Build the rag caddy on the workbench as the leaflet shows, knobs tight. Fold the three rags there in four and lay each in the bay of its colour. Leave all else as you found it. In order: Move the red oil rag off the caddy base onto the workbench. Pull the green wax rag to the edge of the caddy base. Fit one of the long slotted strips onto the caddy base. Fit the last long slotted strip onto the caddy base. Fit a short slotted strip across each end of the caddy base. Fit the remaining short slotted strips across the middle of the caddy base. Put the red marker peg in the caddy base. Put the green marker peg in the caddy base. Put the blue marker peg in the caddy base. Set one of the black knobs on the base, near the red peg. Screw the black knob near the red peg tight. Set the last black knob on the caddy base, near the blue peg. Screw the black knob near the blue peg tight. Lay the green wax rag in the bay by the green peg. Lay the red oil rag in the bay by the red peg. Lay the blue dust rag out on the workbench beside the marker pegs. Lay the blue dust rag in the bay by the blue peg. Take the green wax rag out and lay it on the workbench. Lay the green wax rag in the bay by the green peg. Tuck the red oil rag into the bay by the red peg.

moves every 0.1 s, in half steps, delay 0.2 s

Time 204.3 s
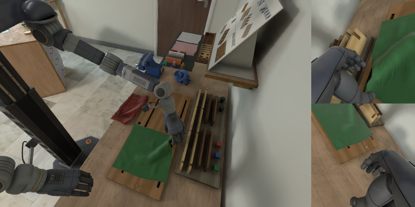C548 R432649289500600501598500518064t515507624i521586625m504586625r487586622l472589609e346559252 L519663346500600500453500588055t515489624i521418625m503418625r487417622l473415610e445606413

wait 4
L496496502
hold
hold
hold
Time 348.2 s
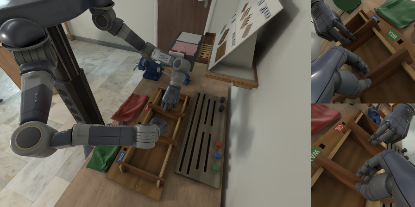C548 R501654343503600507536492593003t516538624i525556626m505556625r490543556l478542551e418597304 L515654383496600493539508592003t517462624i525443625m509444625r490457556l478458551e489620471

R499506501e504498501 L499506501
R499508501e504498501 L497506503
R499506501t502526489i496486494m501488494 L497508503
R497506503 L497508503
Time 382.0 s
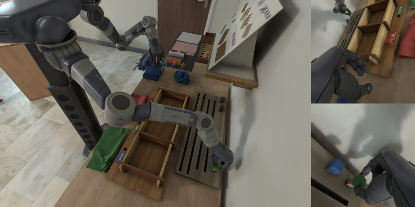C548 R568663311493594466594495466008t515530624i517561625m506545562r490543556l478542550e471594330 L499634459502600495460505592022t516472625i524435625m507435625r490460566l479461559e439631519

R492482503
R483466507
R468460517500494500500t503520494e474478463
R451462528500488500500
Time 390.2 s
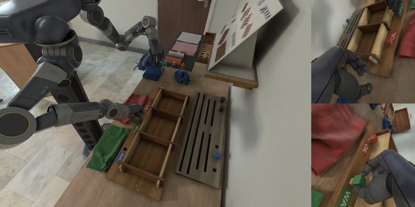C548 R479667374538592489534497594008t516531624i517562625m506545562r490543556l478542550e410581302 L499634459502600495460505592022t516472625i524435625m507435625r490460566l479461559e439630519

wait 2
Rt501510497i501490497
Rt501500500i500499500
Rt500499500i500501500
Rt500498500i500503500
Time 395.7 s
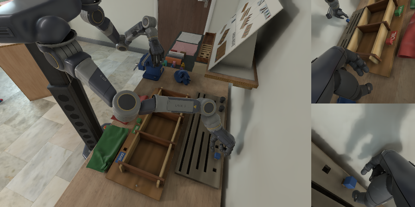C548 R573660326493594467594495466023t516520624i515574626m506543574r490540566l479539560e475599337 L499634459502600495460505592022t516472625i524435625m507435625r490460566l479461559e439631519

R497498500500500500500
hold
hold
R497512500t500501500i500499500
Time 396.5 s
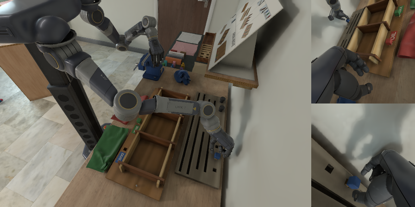C548 R573665325493594466594495466022t516521624i515572625m506543574r490540566l479539560e476599339 L499634459502600495460505592022t516472625i524435625m507435625r490460566l479461559e439631519

hold
hold
hold
hold
Rt500504500i500494500
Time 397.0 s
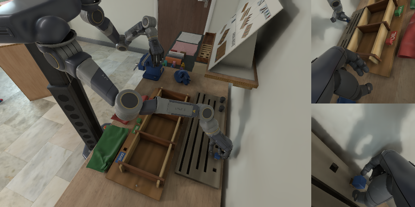C548 R573667325493594467594495466022t516521624i515572626m506543574r490540566l479539560e476600340 L499634459502600495460505592022t516472625i524435625m507435625r490460566l479461559e439631519

Rt499512500i500493500
Ri500493499
Rt499504500i500493500
Rt500499500i500498500
Rt501507498i501492498m500500499r500500499l500500499
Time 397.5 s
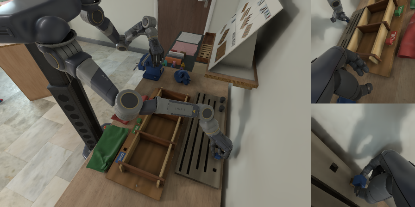C548 R573667325493594467594495466009t515530625i515565626m506543574r490540566l479539560e476600340 L499634459502600495460505592022t516472625i524435625m507435625r490460566l479461559e439631519

Rt502516495i502486495m500500497r500500497l501500497
Rt502521493i503482493
Rm500500497r500500497l501501497
Rt502520493i503481493m500500497r500500497l501500497
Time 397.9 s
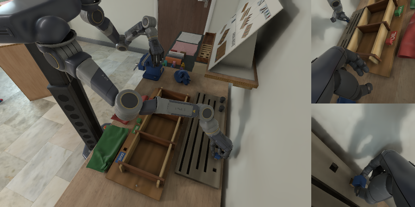C548 R573667325493594467594495466007t515531624i515562625m507543572r490540563l479539557e476600340 L499634459502600495460505592022t516472625i524435625m507435625r490460566l479461559e439631519

Rm500500497r500500497l500500498
Rm500500497r500500497l500500498
hold
Rm500500497r500501497l500501498
hold
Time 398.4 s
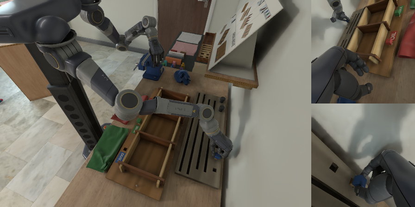C548 R573667325493594467594495466007t515531624i515562625m507544568r490540559l479539554e476600340 L499634459502600495460505592022t516472625i524435625m507435625r490460566l479461559e439631519

Rm500500497
R497490503r499501499l500501499
R497484503
R497480500m500501498r499501499l500501499
R497480500
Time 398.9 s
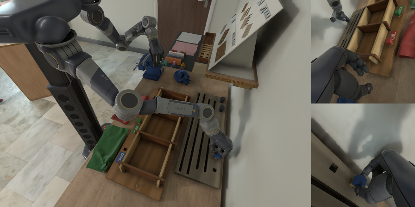C548 R573666326493594466594495466007t515531624i515562625m507544564r490542557l478541552e476600339 L499634459502600495460505592022t516472625i524435625m507435625r490460566l479461559e439631519

hold
hold
hold
R492482503
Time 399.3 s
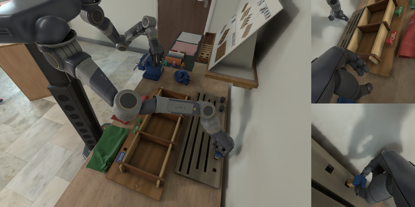C548 R573664325493594467594495466007t515531624i515562625m507545562r490542556l478541551e475599339 L499634459502600495460505592022t516472625i524435625m507435625r490460566l479461559e439631519

R484466509500498500500
R473460521500490500500
R464462538500480500500
R457466548500476500500
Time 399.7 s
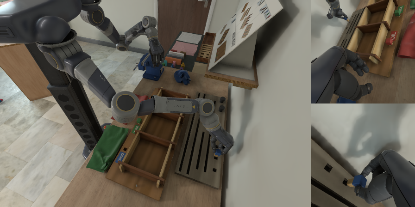C548 R571659327494594466594495467007t515531624i515562625m507545562r490542556l478541551e474599336 L499634459502600495460505592022t516472625i524435625m507435625r490460566l479461559e439631519

R458470553500474500500e467500465
R459472555500472503500e473496470
R459472555500472503500e474496475
R458472553500472500500e475498477
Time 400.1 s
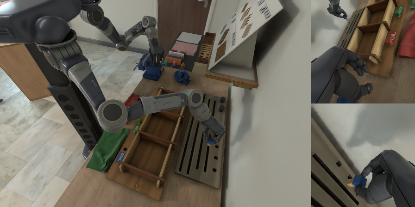C548 R562651339501594466599494488007t515531624i515562625m507545562r490542556l478541551e464599325 L499634459502600495460505592022t516472625i524435625m507435625r490460566l479461559e439631519

R458472553500472500500e476496479
R459474552501472501500e481494483
R462476552501472501500e482494484
R465482549500470500500
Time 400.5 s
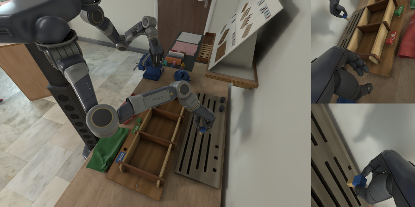C548 R554645350508594466599494509007t515531624i515562625m507545562r490542556l478541551e458598320 L499634459502600495460505592022t516472625i524435625m507435625r490460566l479461559e439631519

R467490546500470500500
R471496544501470501500
R473498543501470501500
R471498541500468500500
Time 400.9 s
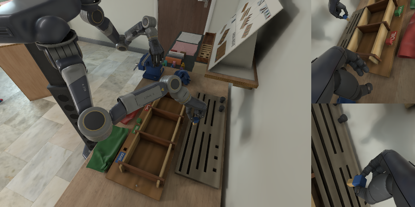C548 R548643359515594469596494529007t515531624i515562625m507545562r490542556l478541551e455598317 L499634459502600495460505592022t516472625i524435625m507435625r490460566l479461559e439631519

R473498540500468500500e491488489
R473498540500470500500
R473498540500470500500
R474498541501470501500
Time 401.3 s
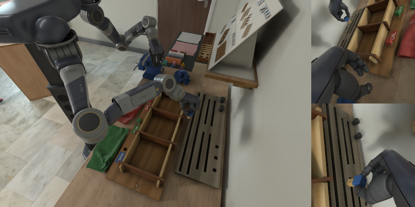C548 R542643370523594474585495553007t515531624i515562625m507545562r490542556l478541551e452596315 L499634459502600495460505592022t516472625i524435625m507435625r490460566l479461559e439631519

R474498541501470501500
R473498540500468500500
R473498540500468500500
R473498540500470500500
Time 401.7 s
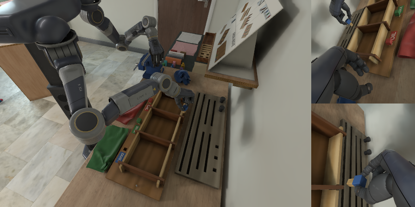C548 R536643379528594480570495572007t515531624i515562625m507545562r490542556l478541551e451595314 L499634459502600495460505592022t516472625i524435625m507435625r490460566l479461559e439631519

R474498538500472500500e507486498
R478498531500476500500
R486498522501484501500
R492498512501492501500
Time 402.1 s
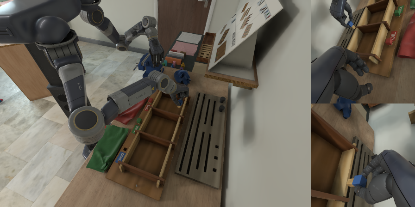C548 R532643387532594486553495585007t515531624i515562625m507545562r490542556l478541551e451593313 L499634459502600495460505592022t516472625i524435625m507435625r490460566l479461559e439631519

R496498504
hold
hold
B500500497
B500500489
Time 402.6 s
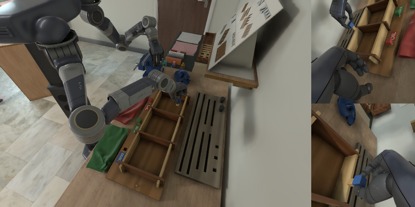C548 R531643388532594487550495586007t515531624i515562625m507545562r490542556l478541551e452592313 L499634459502600495460505592022t516472625i524435625m507435625r490460566l479461559e439631519

B500501477
B500501465
B500501453
B500501444
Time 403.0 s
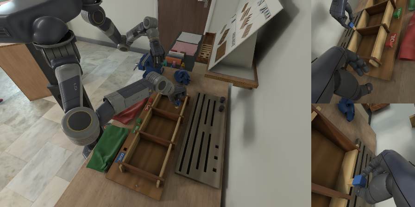C548 R528643380531594485556495583007t515531624i515562625m507545562r490542556l478541551e444592310 L501634453501600495466505594022t516472625i524435625m507435625r490460566l479461559e445631516

B500501436
B500501431
B500502426
B500502424
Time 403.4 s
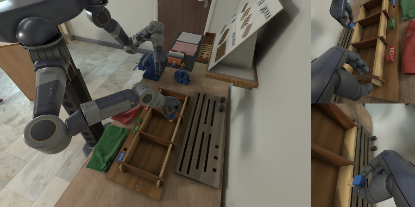C548 R516643356527594480570495571007t515531624i515562625m507545562r490542556l478541551e421592303 L503634432500600495485505599022t516472625i524435625m507435625r490460566l479461559e460631505

B500502424
B500501426
B500501430
B500501437
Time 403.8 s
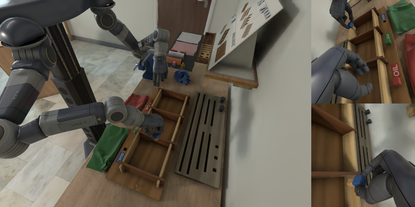C548 R497643330522594474585495553007t515531624i515562625m507545562r490542556l478541551e391592301 L501634408499600495508505600022t516472625i524435625m507435625r490460566l479461559e477631489

B500502445
B500501454
B500501464
B500501476
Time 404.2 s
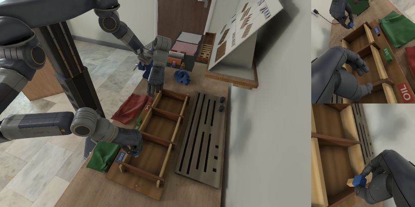C548 R478643314517594471593495537007t515531624i515562625m507545562r490542556l478541551e370592304 L496634390498600495525505597022t516472625i524435625m507435625r490460566l479461559e486631474

B500500489
hold
hold
hold
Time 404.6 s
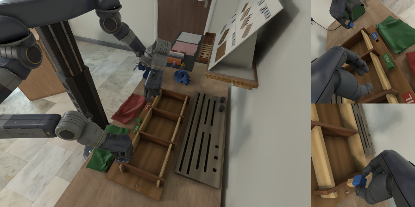C548 R473643311516594470594495533007t515531624i515562625m507545562r490542556l478541551e364593305 L494634385498600495529505595022t516472625i524435625m507435625r490460566l479461559e488631470

R496498510500494500500
R493500517500486500500
R489502525500478500500
R486502531500472500500
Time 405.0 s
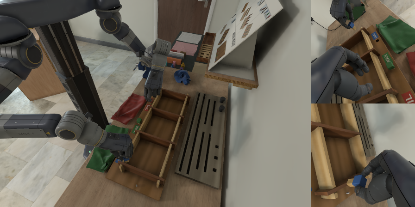C548 R473643313517594471592495538007t515531624i515562625m507545562r490542556l478541551e364592305 L495634386498600495529505596022t516472625i524435625m507435625r490460566l479461559e488631470

R485500532500470500500
R486502533500470500500
R488502532500470500500e496504502
R488502532500470500500e499504501
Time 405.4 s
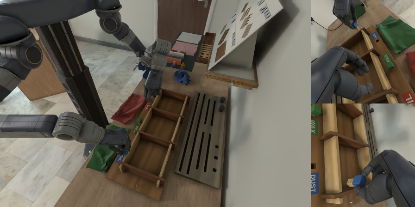C548 R470643320523594475582495557007t515531624i515562625m507545562r490542556l478541551e362593306 L494634386498600495529505596022t516472625i524435625m507435625r490460566l479461559e488631470

R486502531500470500500e500510503
R486502531500470500500e503512503
R488502532500470500500e504510501
R488504532500470500500e507510501
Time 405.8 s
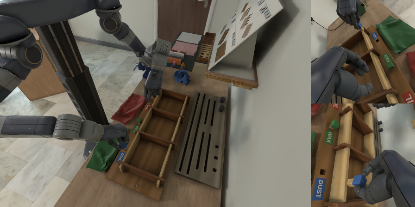C548 R468644326529594481567495574007t515531624i515562625m507545562r490542556l478541551e361594306 L495634386498600495529505596022t516472625i524435625m507435625r490460566l479461559e488631470

R488510529500470500500e509514502
R489516525500470500500e513516503
R491528519500470500500e516518503
R492542515500472500500
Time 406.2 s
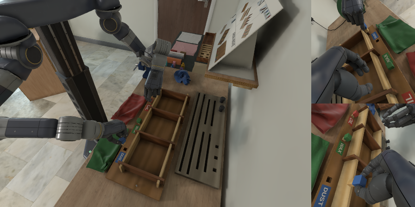C548 R465646333533594488548495588007t515531624i515562625m507545562r490542556l478541551e363597307 L495634386498600495529505596022t516472625i524435625m507435625r490460566l479461559e488631470

R495556509501482501500
R496560504501490501500
R497550503
R497534503e503512505
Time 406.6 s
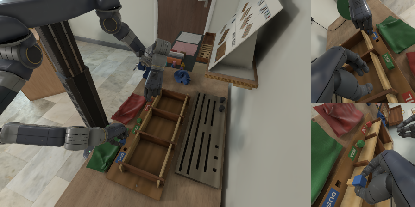C548 R465658334534594493534494594007t515531624i515562625m507545562r490542556l478541551e365604309 L495634386498600495529505596022t516472625i524435625m507435625r490460566l479461559e488631470

R499516501
hold
R499500501
hold
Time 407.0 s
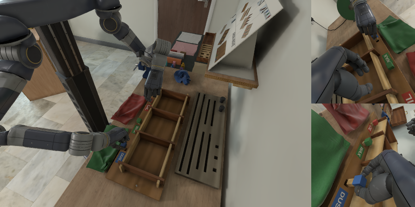C548 R464663335534594493534494594007t515531624i515562625m507545562r490542556l478541551e366605310 L495634386498600495529505596022t516472625i524435625m507435625r490460566l479461559e488631470

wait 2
R499500501499502499500
R499502501500502497500
R499504501
R500504500501502499500
hold
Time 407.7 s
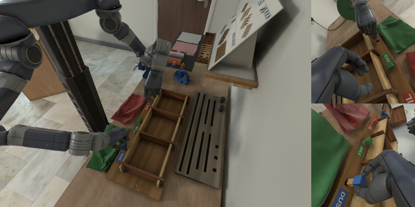C548 R464663335534594493535494594007t515531624i515562625m507545562r490542556l478541551e365606310 L495634386498600495529505596022t516472625i524435625m507435625r490460566l479461559e488631470

hold
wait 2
R497500500
R497502500
R497504503
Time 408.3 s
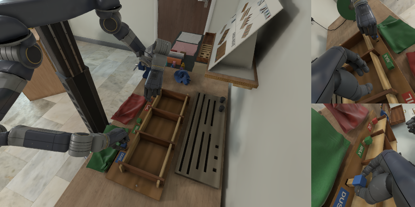C548 R465664334535593493535493593007t515531624i515562625m507545562r490542556l478541551e365607311 L495634386498600495529505596022t516472625i524435625m507435625r490460566l479461559e488631470

R497506503
R499506501
R499504501
R499504501
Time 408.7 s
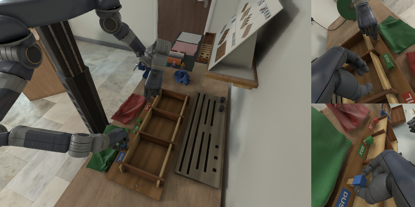C548 R464665334535593493535493593007t515531624i515562625m507545562r490542556l478541551e364608311 L495634386498600495529505596022t516472625i524435625m507435625r490460566l479461559e488631470

R499506501
R499506501
R499504501
R499504501
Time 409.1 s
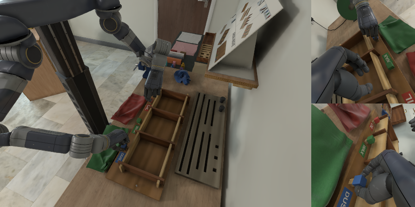C548 R464667334535593493535493593007t515531624i515562625m507545562r490542556l478541551e365608312 L495634386498600495529505596022t516472625i524435625m507435625r490460566l479461559e488631470

R499504501
R499504501
R499504501
R499504501
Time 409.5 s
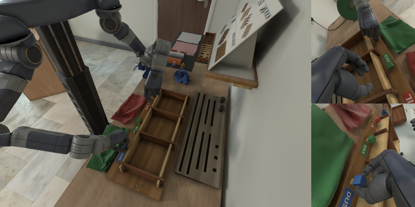C548 R464668334535593493535493593007t515531624i515562625m507545562r490542556l478541551e365609312 L495634386498600495529505596022t516472625i524435625m507435625r490460566l479461559e488631470

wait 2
R499506501
R499508501
R499506501
R499502501
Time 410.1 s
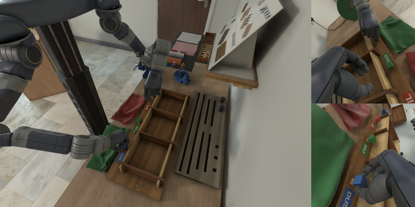C548 R465668334535593493535493593007t514531624i515562625m507545562r490542556l478541551e365609312 L494634386498600495529505596022t516472625i524435625m507435625r490460566l479461559e488631470

R499500501
R499498501
hold
hold
hold
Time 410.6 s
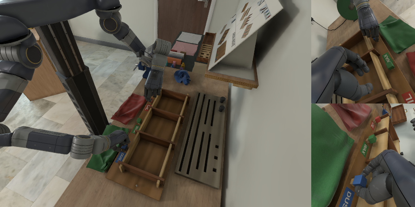C548 R465668334535593493535493593007t515531624i515562625m507545562r490542556l478541551e365609312 L495634386498600495529505596022t516472625i524435625m507435625r490460566l479461559e488631470

hold
hold
R497500500
hold
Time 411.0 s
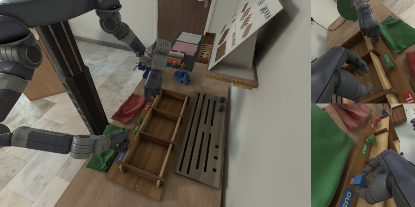C548 R465668334535593493535493593007t515531624i515562625m507545562r490542556l478541551e365609312 L495634386498600495529505596022t516472625i524435625m507435625r490460566l479461559e488631470

hold
Rt501515495i502485495r500501500
Rt500505499i501495499
R499500501t500499500i500501500r500499500
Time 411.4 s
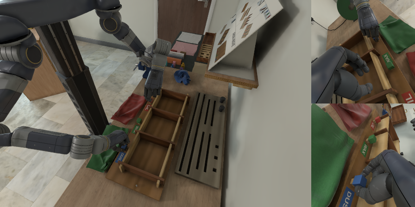C548 R464668334535593493535493593007t515531624i515562625m507545562r490542556l478541551e365609312 L495634386498600495529505596022t516472625i524435625m507435625r490460566l479461559e488631470

Rt500498500i500502500r500499500
Rt500497500i500503500
Rt500496500i500503500
Rt501492500i500508500m500499505r500500503l500500503
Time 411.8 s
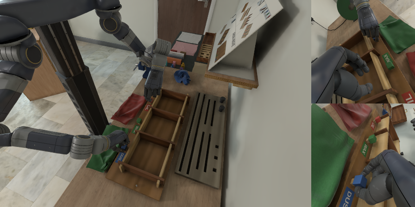C548 R464668334535593493535493593012t514529624i515566626m507545562r490542556l478541551e365609312 L495634386498600495529505596022t516472625i524435625m507435625r490460566l479461559e488631470

Rm500499506r500499504l500499503
Ri500504500m500500506r500499507l501498506
Rm499500506
Rm499500505r500500504l500500503
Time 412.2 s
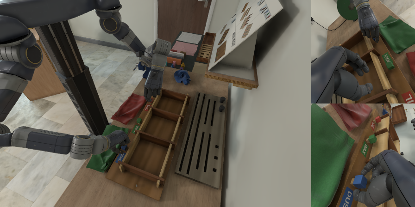C548 R464668334535593493535493593022t515522624i515573626m507544567r490541560l478541554e365609312 L495634386498600495529505596022t516472625i524435625m507435625r490460566l479461559e488631470

Rm500500504r500500502l500500502
Rm500500502r500500502
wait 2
Lt499501500i500498501m500501500
Lt499510501i499488502m499507496
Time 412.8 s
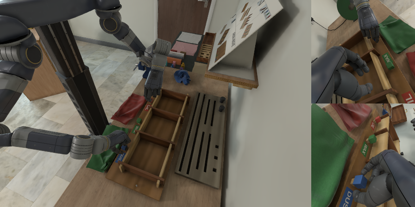C548 R464668334535593493535493593023t515521624i515573626m506543574r490541566l478539559e365609312 L495634386498600495529505596022t516472625i524435625m507435625r490460566l479461559e488631470

Lt499524502i497474502m498521476
Lt500532500i496467499m499521459
Lt500529497i493474496m500511463
Li497486496m501499479
Lt500508498i496495498m501500492
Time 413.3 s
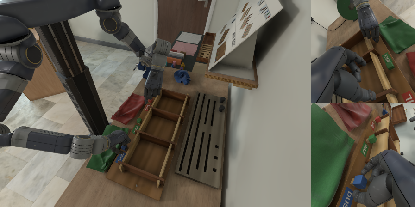C548 R464668334535593493535493593023t515521624i515573626m506543574r490541566l478539559e365609312 L495634386498600495529505596055t515500626i520402627m505458590r490460566l479461559e488631470

Li498498499m501500495
hold
L500500503i500501500
R497492503 L508500509500492500500t501493502i500507502m500500498r500500499l500500499
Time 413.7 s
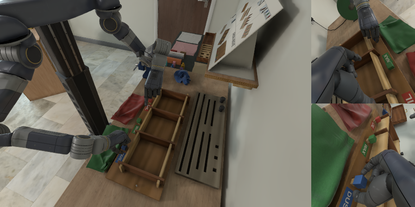C548 R464668334535593493535493593023t515521624i515573626m506543574r490541566l478539559e365609312 L495634386498600495529505596071t515512623i515394624m506457576r490460566l479461559e488631470

R497486503 L519502517497484500500t501496501i500503501m500500499r500500501l501500500
R496478502499500501500e501484490 L530506527497478500500t500498501
R497474503e502480489 L537508533497474500500t500498500i500502500m500500501r500500501l500500501
R497472503e502484491 L540506533496472499500t500495501i500507501m499500500r500500499l500499500
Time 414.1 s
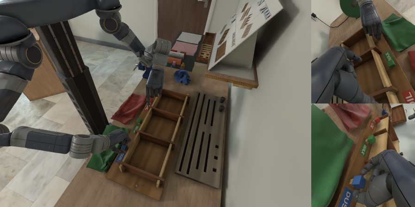C548 R464666334535594493535494593023t515521624i515573626m506543574r490541566l478539559e364607311 L498635388498600494521506597065t515507624i515399625m506457574r490460566l479461559e484633473

R497472503499498501500e500484492 L543506533496470499500t500497500i500504500l500499500
R496472502e500484492 L542508534497470500500t500495501i500505501
R496472502 L542508534497470500500t500487501i500513501m501500497r500500498l500500498
R493474502500504500500 L543508533497470497500t500498500i500501500m501500500r500500501l500501500
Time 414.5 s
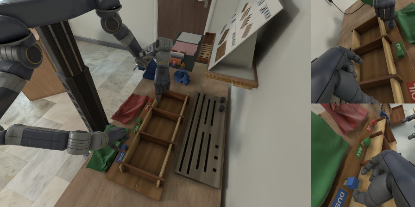C548 R464660335534594493535495594023t515521624i515573626m506543574r490541566l478539559e364604309 L507636395500600491499509600058t515504625i515404626m506457574r490460566l479460559e477636476

R490476499501508501500 L547510531497470497500t500496500i500505500m501500500r500500499l500500499
R484480497502512504500 L550512531497470497500t500504499i500496499m500500502r500500501l500500501
R483484495503516505500 L554512529496470496500t500499500i500501500m500500501
R481486494503520505500 L556514531496470496500t500489500i500511500m500500498r500499498l500500499
